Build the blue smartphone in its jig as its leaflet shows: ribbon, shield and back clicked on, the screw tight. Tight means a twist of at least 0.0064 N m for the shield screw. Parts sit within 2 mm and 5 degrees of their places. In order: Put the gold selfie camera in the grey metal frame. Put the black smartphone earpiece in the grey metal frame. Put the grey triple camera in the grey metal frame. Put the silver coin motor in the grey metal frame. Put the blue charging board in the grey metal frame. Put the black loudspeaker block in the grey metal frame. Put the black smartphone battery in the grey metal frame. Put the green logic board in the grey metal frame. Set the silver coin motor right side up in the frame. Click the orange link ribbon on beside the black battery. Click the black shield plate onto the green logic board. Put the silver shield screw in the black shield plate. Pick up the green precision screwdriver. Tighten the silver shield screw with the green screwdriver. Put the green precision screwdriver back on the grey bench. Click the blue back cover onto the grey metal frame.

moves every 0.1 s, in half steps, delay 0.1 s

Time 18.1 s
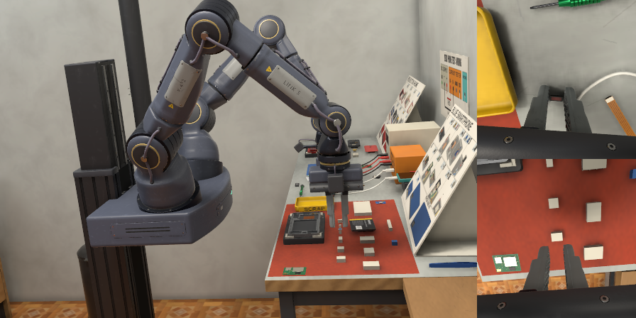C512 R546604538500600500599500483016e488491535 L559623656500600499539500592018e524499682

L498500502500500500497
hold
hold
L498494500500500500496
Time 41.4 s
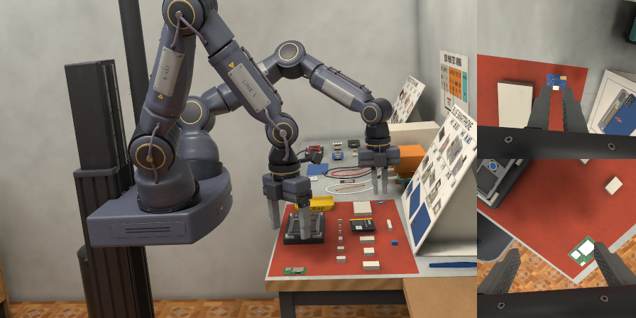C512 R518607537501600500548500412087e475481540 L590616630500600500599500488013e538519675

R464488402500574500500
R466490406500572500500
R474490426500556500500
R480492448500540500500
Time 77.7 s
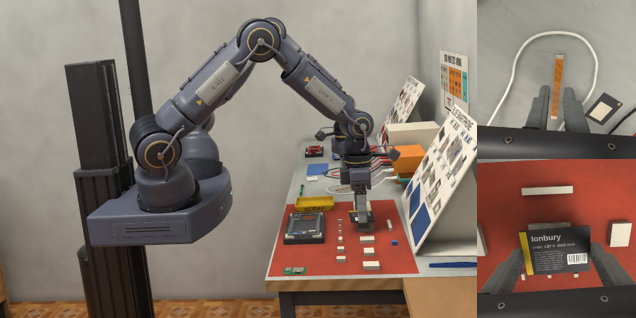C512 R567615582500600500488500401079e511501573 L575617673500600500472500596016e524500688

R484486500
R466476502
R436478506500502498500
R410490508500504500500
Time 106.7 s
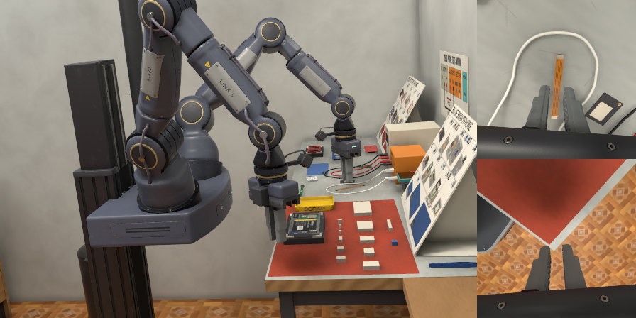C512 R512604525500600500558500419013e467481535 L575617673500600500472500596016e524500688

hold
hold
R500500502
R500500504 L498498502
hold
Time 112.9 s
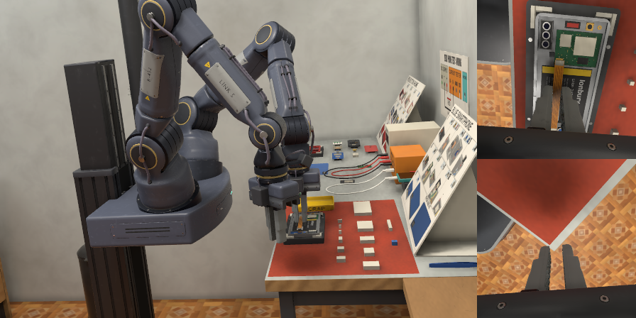C512 R512604525500600500558500419013e467481535 L529617587500600500599500484009e525505645

L498504502
L500508502500500500505
L500508502
L500502502
hold
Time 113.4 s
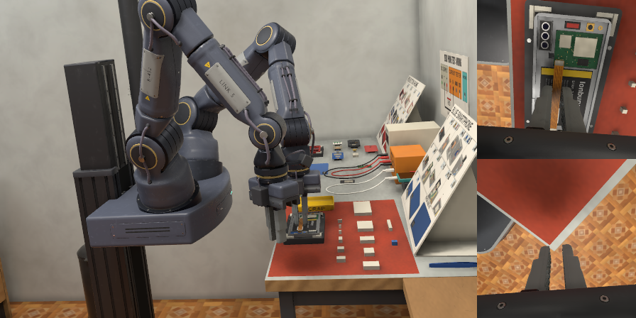C512 R512604525500600500558500419013e467481535 L530618587500600500599500484014e525506644

hold
hold
L498492502
L498486502
L498488494
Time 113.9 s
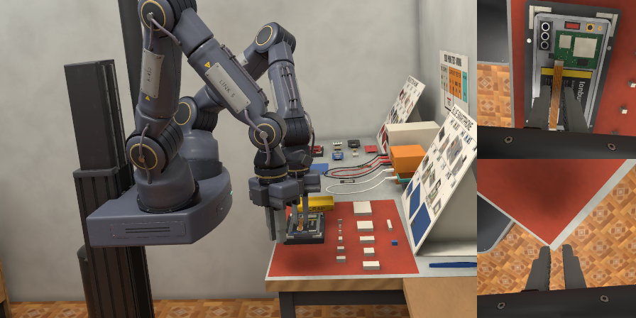C512 R512604525500600500558500419013e467481535 L530617588500600500599500484014e525505645

L496496488
L496500490
hold
hold
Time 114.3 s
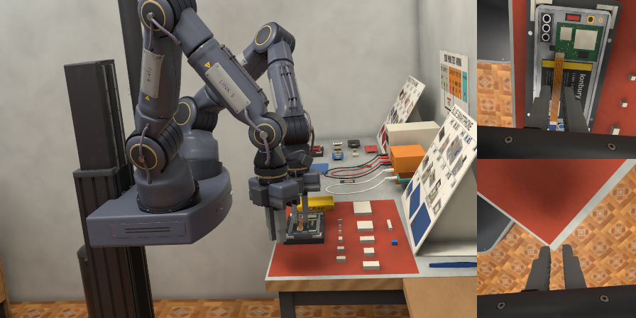C512 R512604525500600500558500419013e467481535 L529617586500600500599500484014e525505644

L500498502500500500486
hold
hold
hold
hold
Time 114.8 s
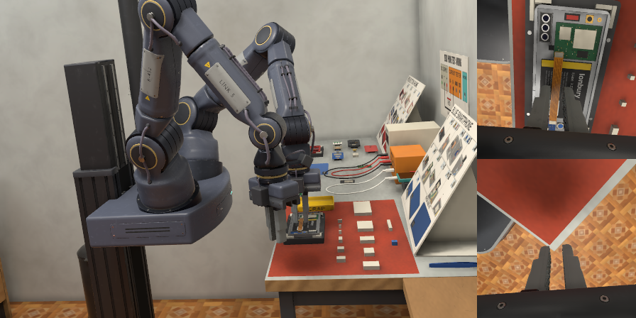C512 R512604525500600500558500419013e467481535 L529616586500600500599500484001e525505644

hold
hold
L498502502
L498506502
L498508502
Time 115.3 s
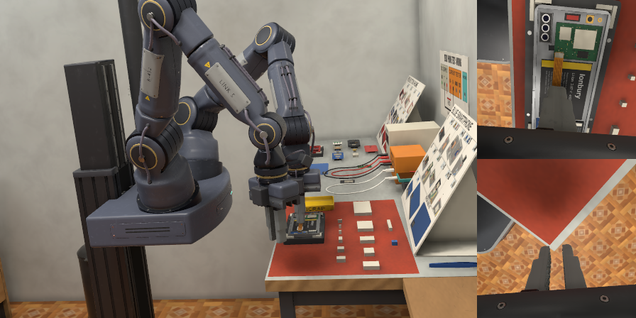C512 R512604525500600500558500419013e467481535 L529617586500600500599500484000e525505644

L498506502
L498506502
L498506502
hold
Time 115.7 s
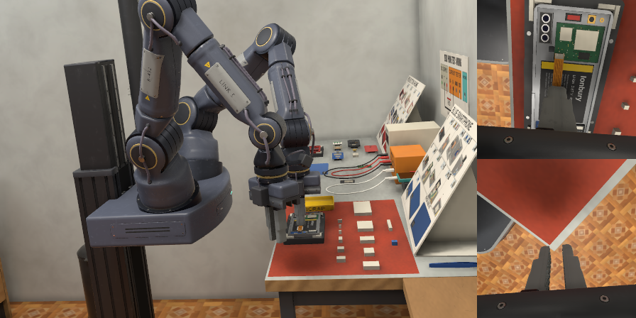C512 R512604525500600500558500419013e467481535 L529618586500600500599500484000e525506643

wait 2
L498498502
L498492502500500500518
L498482502
L498478502
L498484502
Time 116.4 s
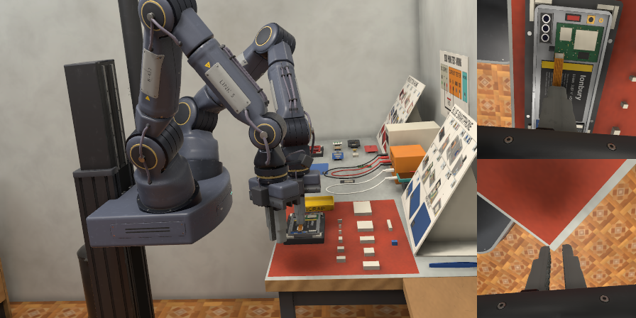C512 R512604525500600500558500419013e467481535 L529616586500600500599500484008e525505644

L500494502
hold
hold
hold
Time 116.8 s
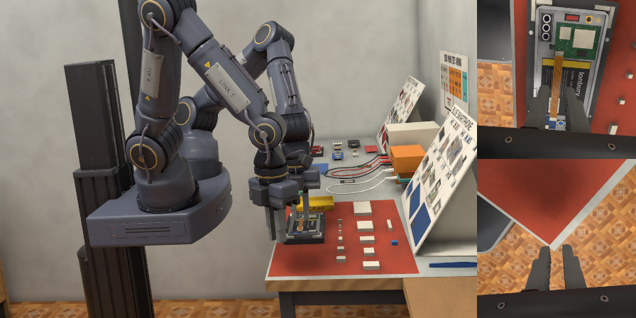C512 R512604525500600500558500419013e467481535 L529615586500600500599500484018e524504644

hold
L502474508500500498515
L506454520
L522458554
L540478590
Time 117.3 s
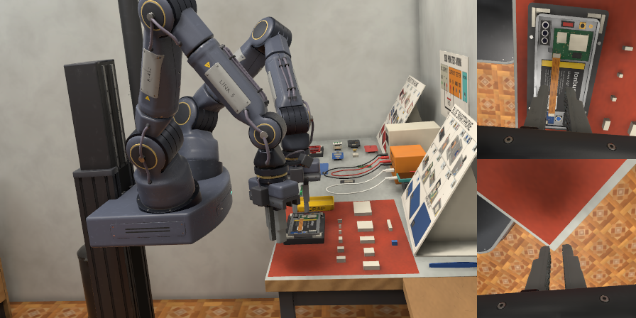C512 R512604525500600500558500419013e467481535 L530609588501600500599499484018e523501647

L550492610500502502500e512488596
L552498616
L552500616
L554498618
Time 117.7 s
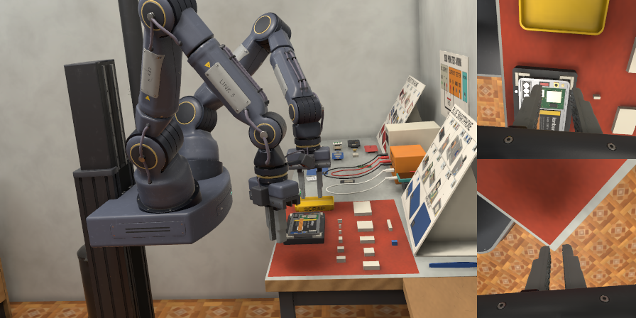C512 R512604525500600500558500419013e467481535 L542608613500600500599500483033e524498670

L554498618
L552500616500502500500
L554500620
L552498616
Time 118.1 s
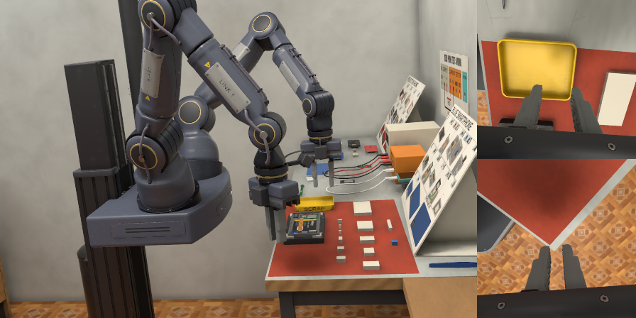C512 R512604525500600500558500419013e467481535 L552608634500600500598500482033e522497683

L552498616
L552498616500502498500
L552500616
L554500616
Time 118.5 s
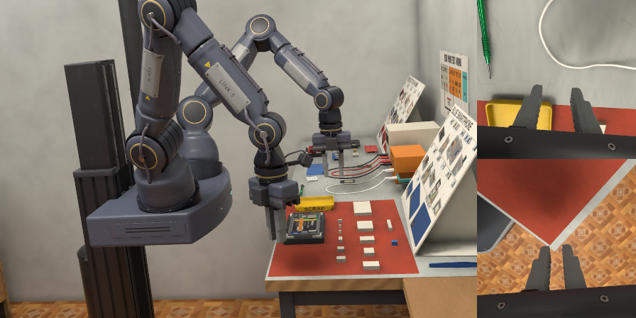C512 R512604525500600500558500419013e467481535 L565608662500600499598500481033e518499700

L552500614
L552500614502502500500e498528548
L548510606
L542524594
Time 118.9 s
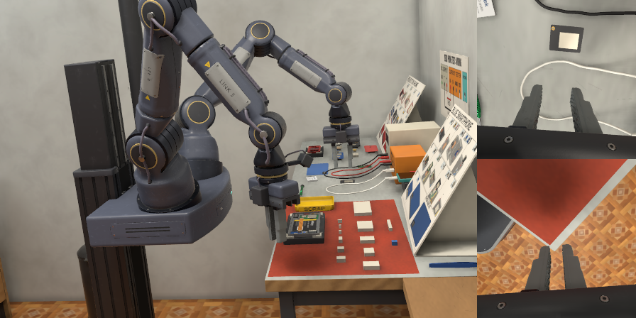C512 R512604525500600500558500419013e467481535 L576608685500600500598500480033e518504709

L524540558
L510546524
L500532502
hold
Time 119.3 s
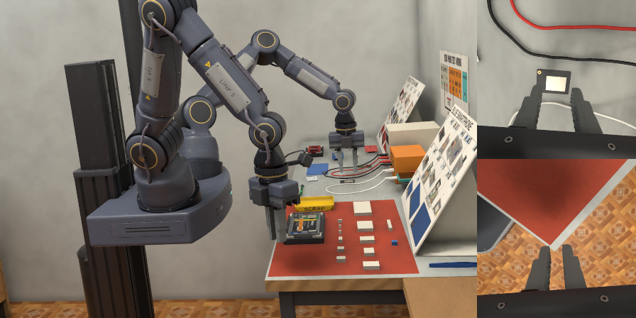C512 R512604525500600500558500419013e467481535 L580616693500600500598500480033e520509712

L498500498
hold
hold
L498510500
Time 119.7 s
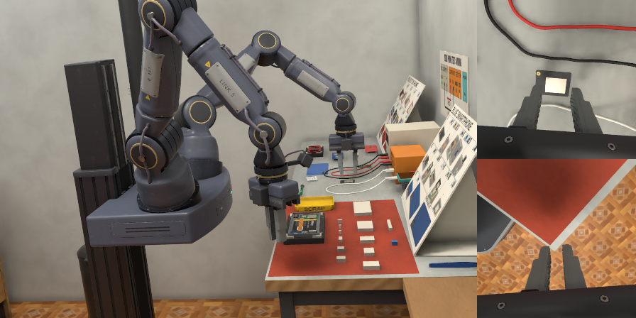C512 R512604525500600500558500419013e467481535 L580617692500600500598500480033e521510712

L496520500
L496526500
L498522500
L498518500
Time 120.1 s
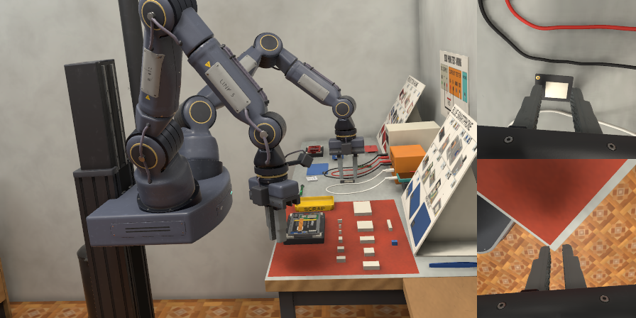C512 R512604525500600500558500419013e467481535 L580622692500600500598500480033e523513712

L498512500
hold
hold
L498500500500500500497
hold
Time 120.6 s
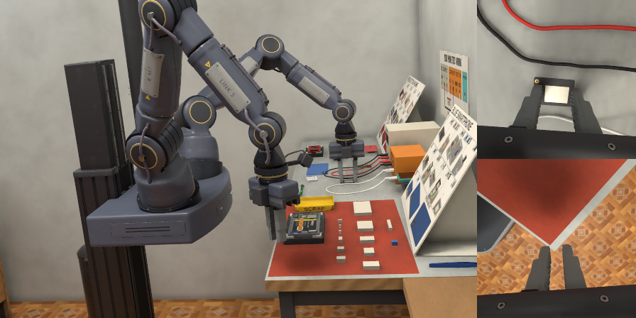C512 R512604525500600500558500419013e467481535 L580623692500600500598500480033e523513712

hold
L498500500500500500497
hold
L498500500500500500497
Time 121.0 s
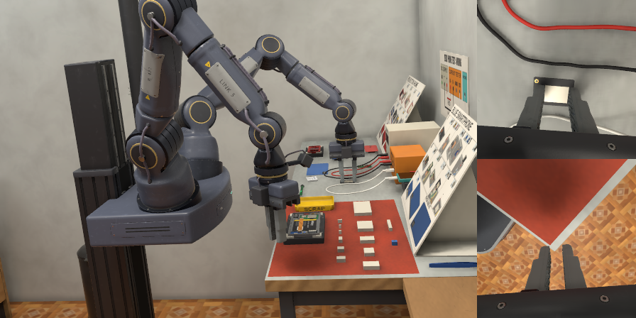C512 R512604525500600500558500419013e467481535 L579623692500600500598500480027e523513712

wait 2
L498498500
L498492500
L498482500
L500472500
L500470500
L498480500
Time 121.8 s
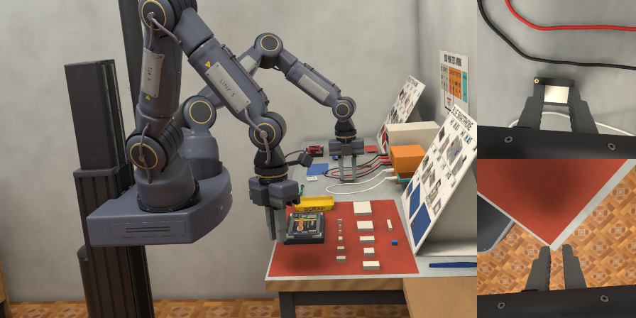C512 R512604525500600500558500419013e467481535 L579620692500600500598500481027e522512712

L498490500
hold
hold
hold
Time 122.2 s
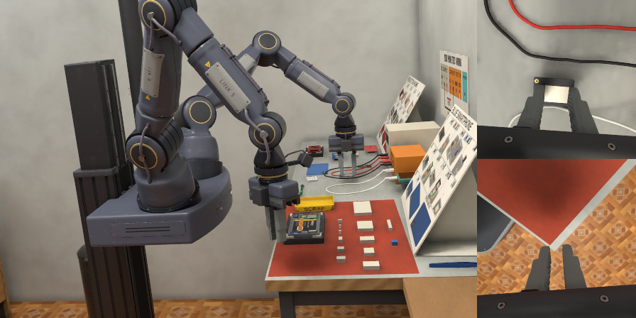C512 R512604525500600500558500419013e467481535 L579618692500600500598500480027e521510712

hold
L498500498
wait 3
L498472498
L494448488500506500500
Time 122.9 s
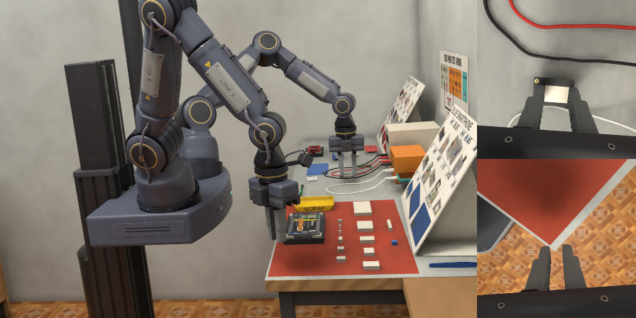C512 R512604525500600500558500419013e467481535 L579618692500600500598500480027e521510712

L478446454500522500500
L460466418500538500500
L450484396500548500500
L448494388500554500500
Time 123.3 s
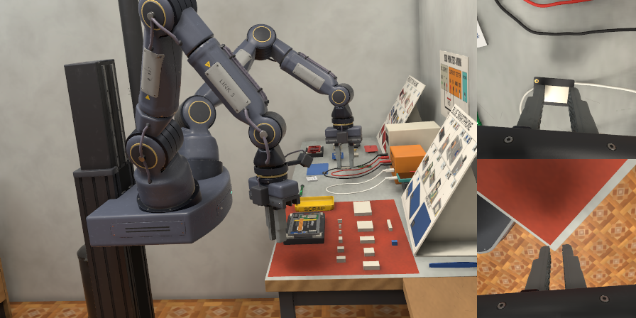C512 R512604525500600500558500419013e467481535 L575609683500600500594500466027e518504709

L448498384500556500500e514496470
L446500384500554500500
L444500382498556500500
L446498382498556500500
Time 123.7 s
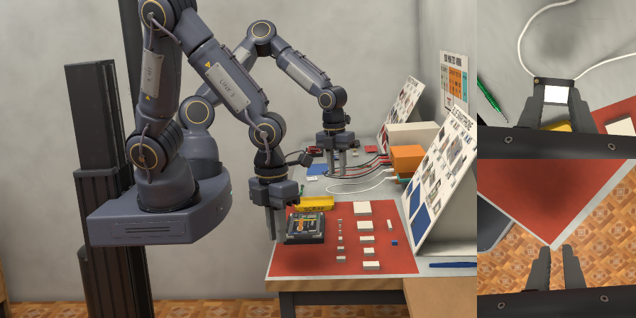C512 R512604525500600500558500419013e467481535 L563609657500600500571500430027e521502700

L446498384500556502500
L446498384500554500500
L444500384500554500500
L446498382498556500500
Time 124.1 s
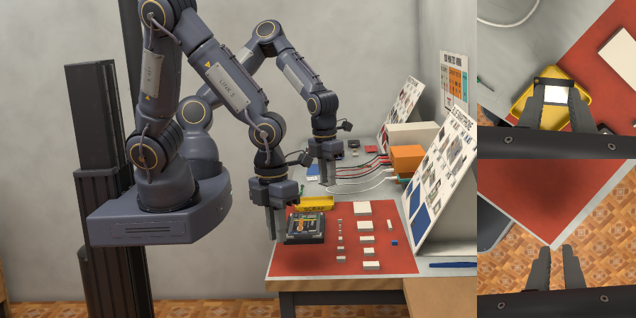C512 R512604525500600500558500419013e467481535 L554609636500600500543500410027e525503691

L446498384500556500500
L448500388500554500500
L450514394500550500500e528536420
L460526416498540500500
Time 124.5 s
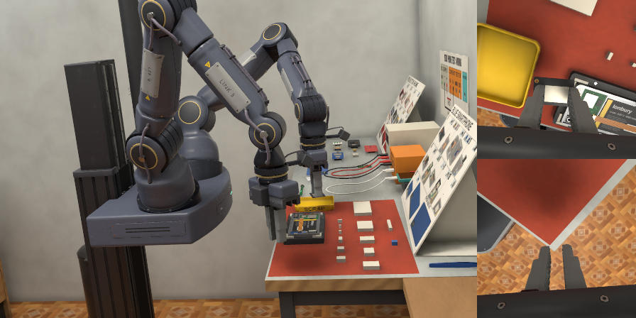C512 R512604525500600500558500419013e467481535 L541609609500600501499501400027e532508671

L474538450498524500500
L490538482
L498526500
L500510502500500500500
